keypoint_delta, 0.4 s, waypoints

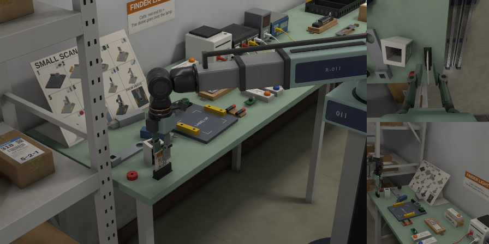R -73 848 1338, 0 100 1, 76 0 -64, 26. Base. Camera 926, -1 49 87, 100 1 0

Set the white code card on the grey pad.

R500502500520500483480499517
